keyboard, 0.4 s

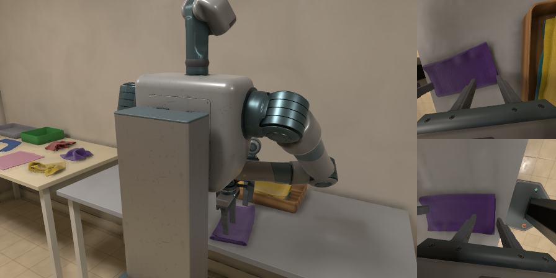R 87 667 1047, 6 99 13, -43 15 -89, 61. L 186 665 1251, -7 99 -14, 43 16 89, 61. Base. Camera 1532, 0 28 96, 100 -1 0

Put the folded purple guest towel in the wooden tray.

R> d1 f16 w4 q8 z3 L> a30 f16 w13 q8 z3
